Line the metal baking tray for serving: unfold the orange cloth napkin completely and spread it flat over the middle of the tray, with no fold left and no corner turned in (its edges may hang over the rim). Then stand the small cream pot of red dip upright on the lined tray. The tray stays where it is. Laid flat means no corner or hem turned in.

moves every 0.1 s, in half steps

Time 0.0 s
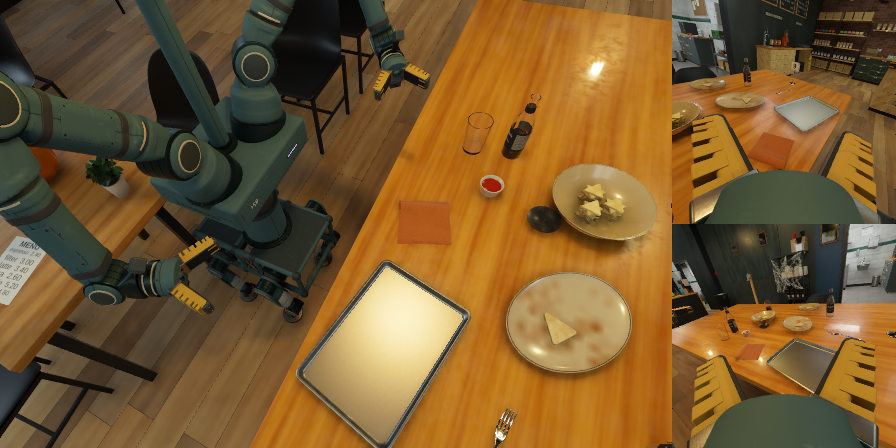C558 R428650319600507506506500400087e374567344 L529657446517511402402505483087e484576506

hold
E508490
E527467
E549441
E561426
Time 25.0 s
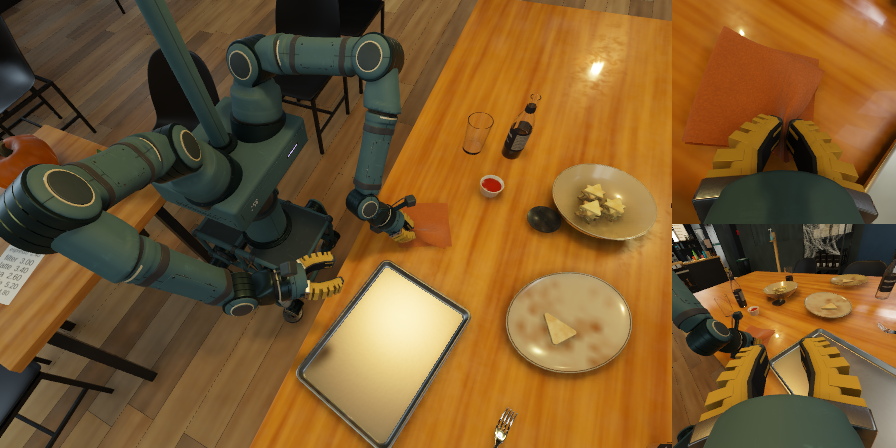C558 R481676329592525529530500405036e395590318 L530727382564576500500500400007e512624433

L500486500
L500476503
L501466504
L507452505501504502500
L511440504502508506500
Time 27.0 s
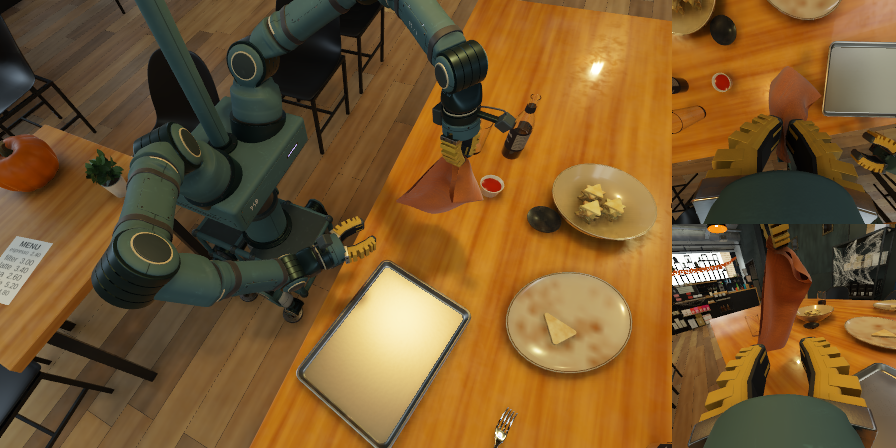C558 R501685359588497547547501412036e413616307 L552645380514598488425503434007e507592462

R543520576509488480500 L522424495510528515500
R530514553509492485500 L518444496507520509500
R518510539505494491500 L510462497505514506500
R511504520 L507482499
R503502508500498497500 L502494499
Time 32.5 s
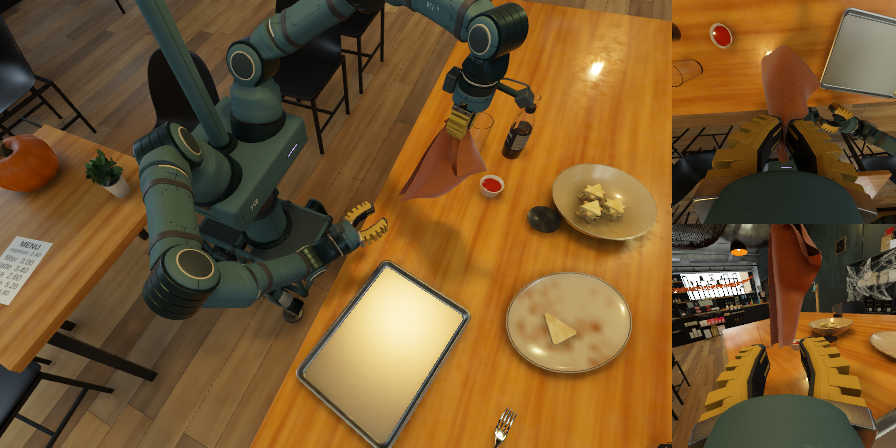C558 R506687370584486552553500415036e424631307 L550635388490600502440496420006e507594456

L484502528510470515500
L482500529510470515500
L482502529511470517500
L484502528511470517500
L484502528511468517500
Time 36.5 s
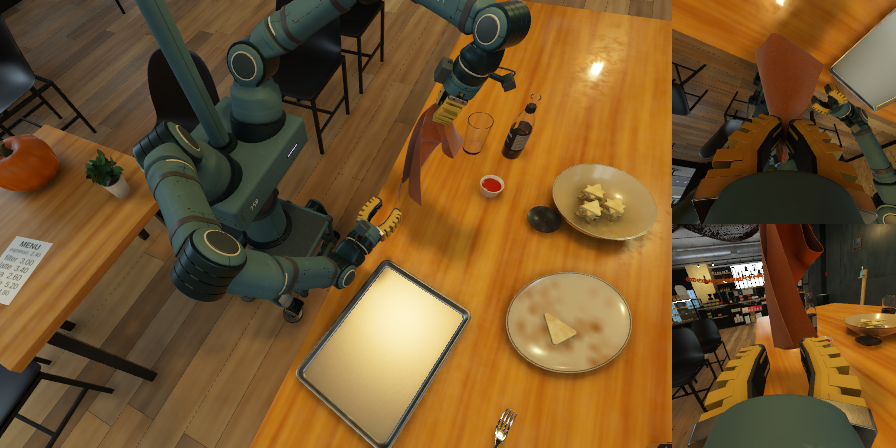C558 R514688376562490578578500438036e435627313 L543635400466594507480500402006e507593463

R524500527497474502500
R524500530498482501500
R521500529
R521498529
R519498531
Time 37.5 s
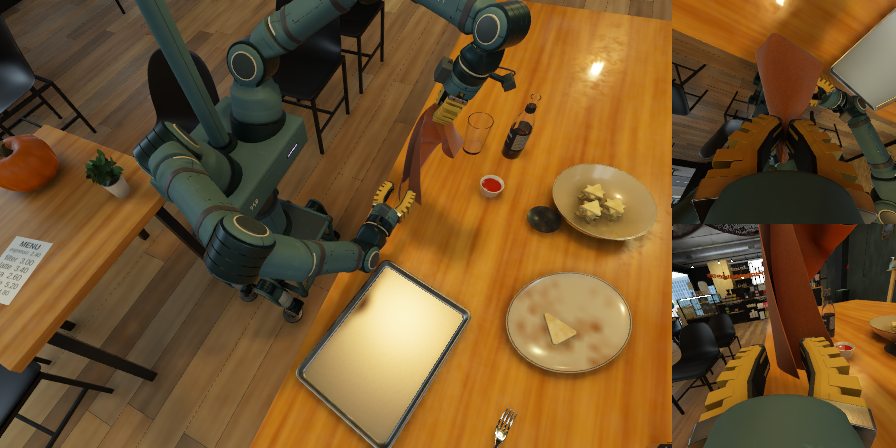C558 R523688388553491584584500446036e447629320 L543635400466594507480500402006e507593463

hold
R499500498500500500464
hold
R500500500
hold
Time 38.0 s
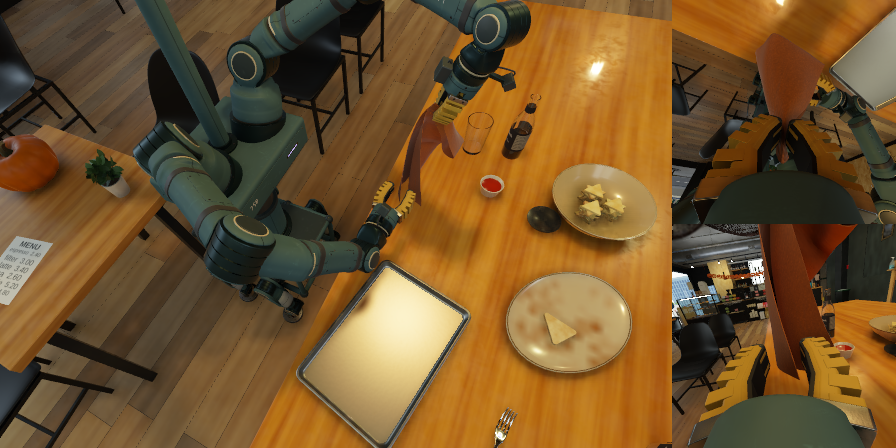C558 R523688388553491584584500446032e447629320 L543635400466594507480500402006e507593463

hold
hold
hold
hold
R499498498
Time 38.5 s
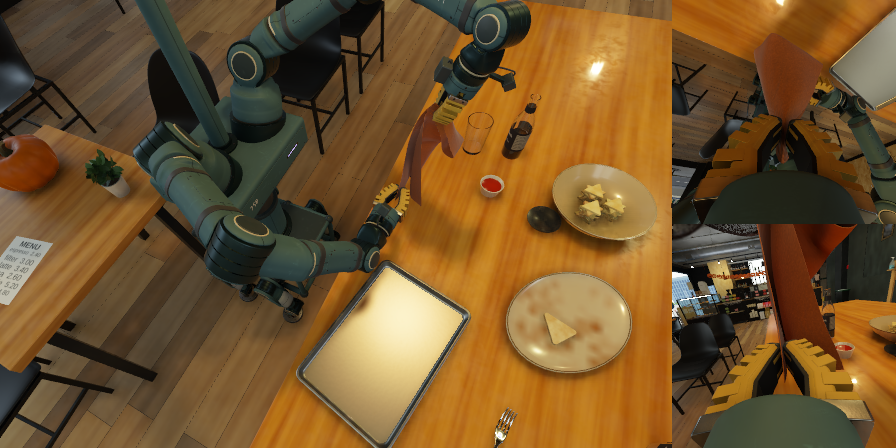C558 R523688388553491584584500446000e447629321 L543635400466594507480500402006e507593463

R497492492496500498500
R493484485490500497500
R489472476482500497500
R484464470478500495500
R486466473479500493500
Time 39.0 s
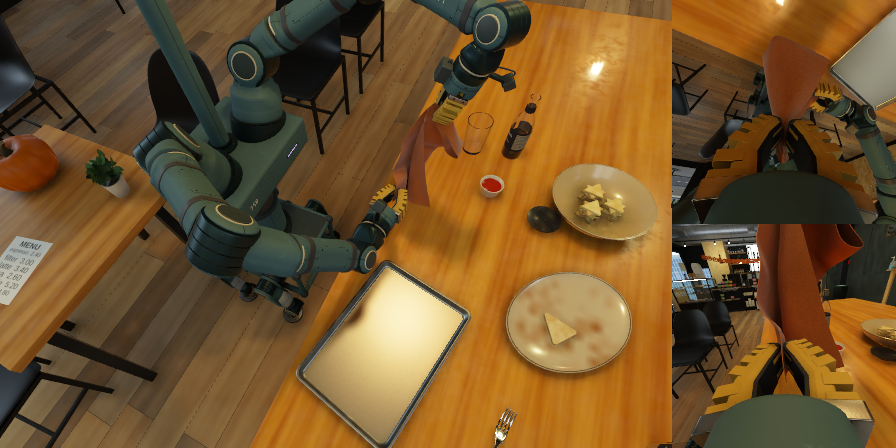C558 R520682382553500585584490447000e443620320 L543635400466594507480500402006e507593463

R491476479485500494500
R497488490
hold
hold
hold
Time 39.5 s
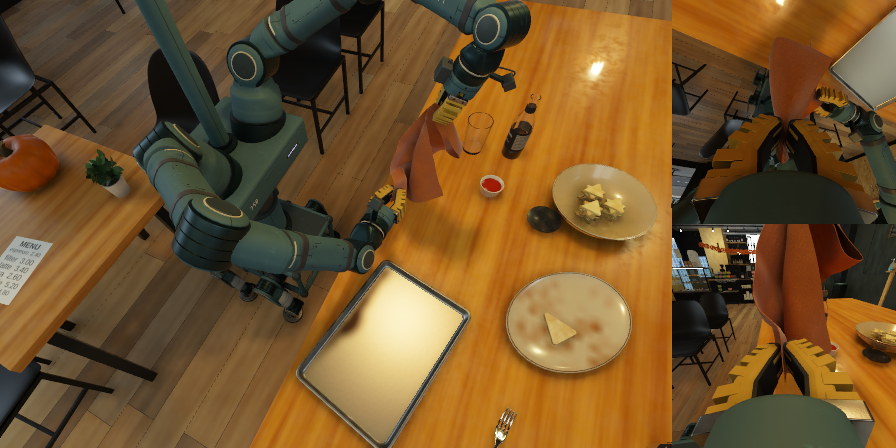C558 R519679381553503584584486447000e440615320 L543635400466594507480500402006e507593463

R500500500
hold
hold
hold
hold
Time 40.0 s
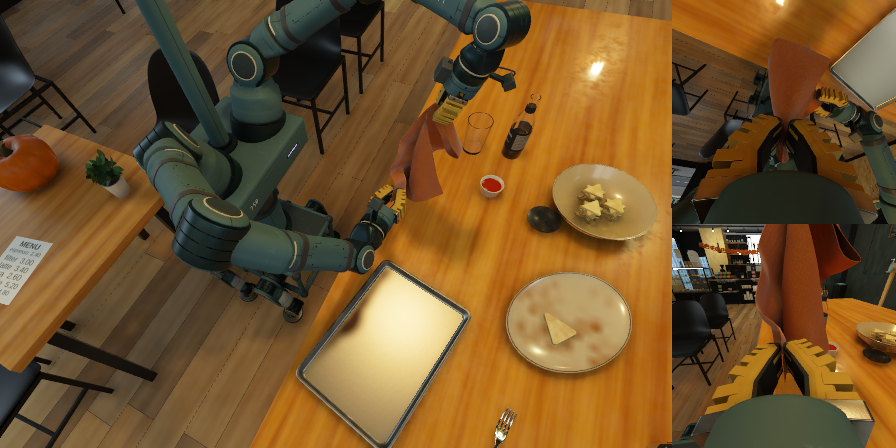C558 R519680380553503584584486447000e440615320 L543635400466594507480500402006e507593463

hold
hold
hold
hold
hold
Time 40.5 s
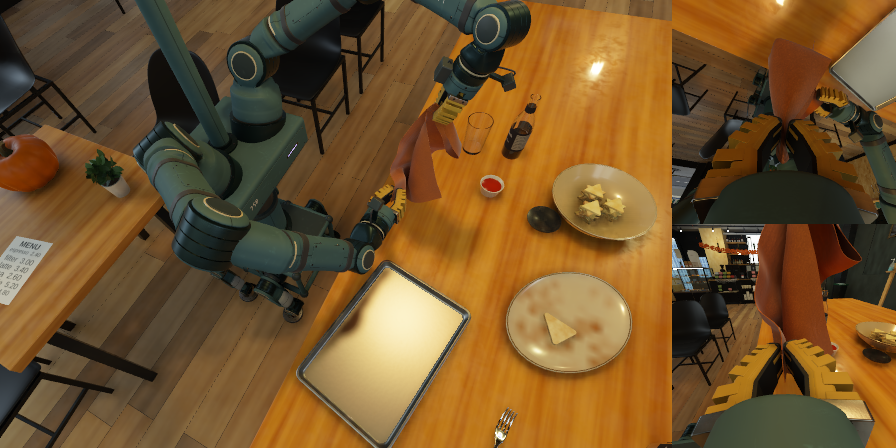C558 R519680381553503584584486447000e440615320 L543635400466594507480500402006e507593463

hold
hold
hold
hold
hold
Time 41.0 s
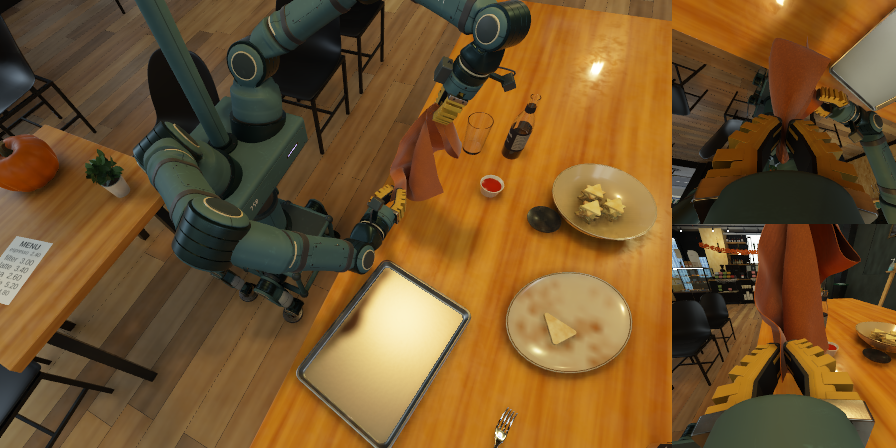C558 R519680381553503584584486447000e440615320 L543635400466594507480500402006e507593463

hold
hold
hold
hold
hold
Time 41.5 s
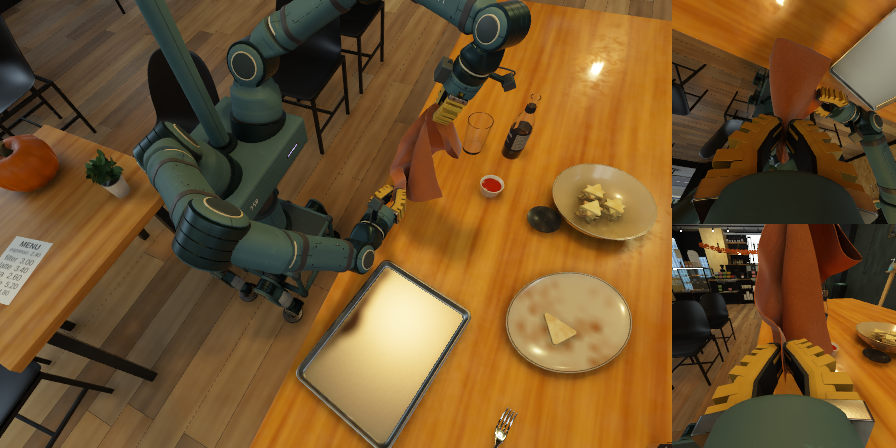C558 R519680381553503584584486447000e440615320 L543635400466594507480500402006e507593463

hold
hold
hold
hold
hold
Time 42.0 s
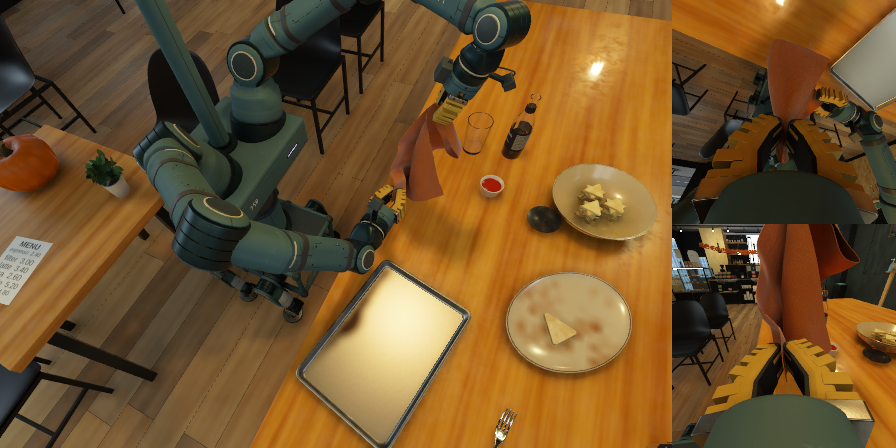C558 R519680381553503584584486447000e440615320 L543635400466594507480500402006e507593463

hold
hold
hold
hold
hold
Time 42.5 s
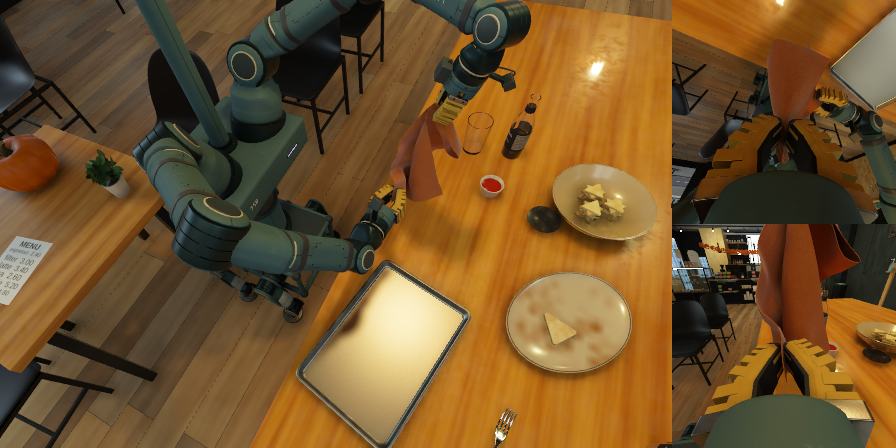C558 R519680381553503584584486447000e440615320 L543635400466594507480500402006e507593463

hold
hold
hold
R500496497496498498500 L500502500498502497500
R502492493492496493500 L498506501495504494500
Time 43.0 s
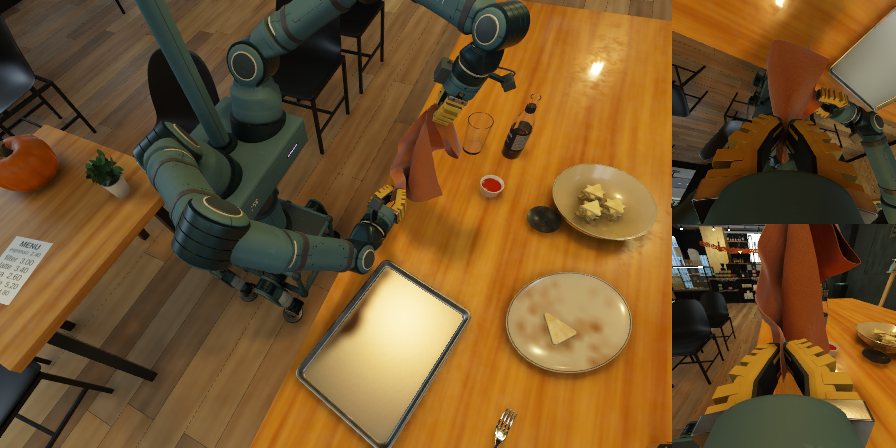C558 R519679380553504585584485448000e440614320 L543636400467594506479499402006e507592463

R504482489488492489500 L498508501493508491500
R504476486485488484500 L497512500487512487500
R507470479479486481500 L496514498484516482500
R507466477477484477500 L496516501482518481500
R507462477474484477500 L496516501479520481500
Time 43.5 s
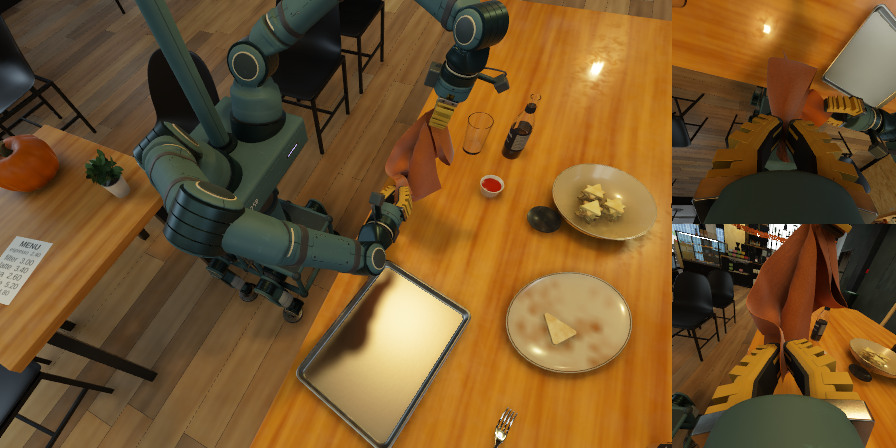C558 R521672375544511589585463463000e440608323 L542639400481598497466491406006e505589470

R508462478473482476500 L497518500479520481500
R508464478476482476500 L497520500479520481500
R509464475476482476500 L496518498481520479500
R507464474476484476500 L497518500480520478500
R509462475474484474500 L496516501478520479500
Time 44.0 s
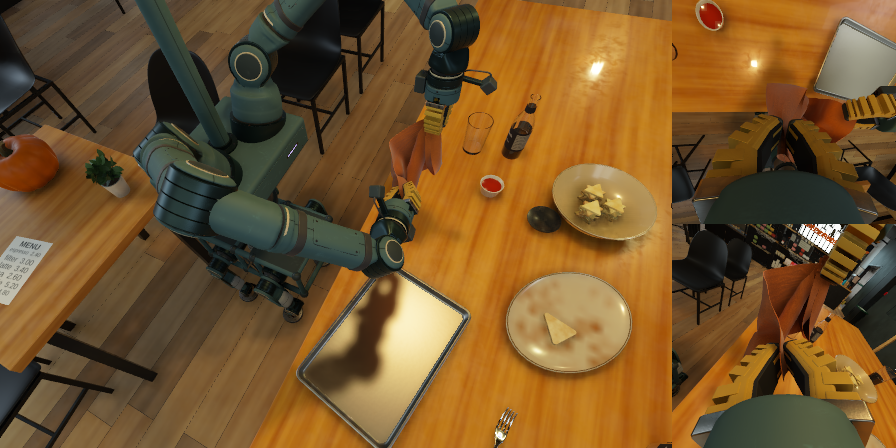C558 R523662369534523591578439486000e439601326 L542644400497598482447483417006e502585480

R508462478476482476500 L496518501479520481500
R509462480476482476500 L496520498479520481500
R509462480474484477500 L495522497481518479500e493502536
R510462484473484476500 L491522495481518479500e495502535
R510458490474482474500 L487526493479520481500e494502531
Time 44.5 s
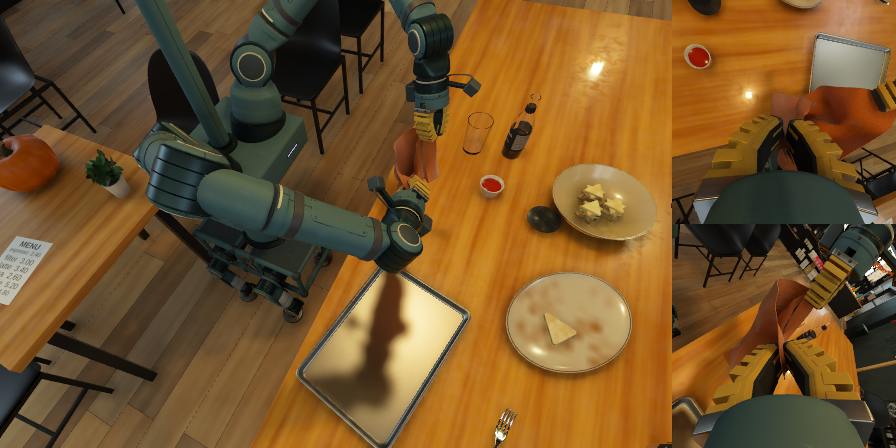C558 R525652364526537589563424513000e438595330 L540649399510593464430481431006e499584490

R512460493476482476500 L485526491479520481500e494502525
R515458493476482476500 L483530488479520481500
R513458494476482476500 L483528488481520479500
R512460496476484476500 L483528488481520479500
R513458494474484477500 L483528488479520481500
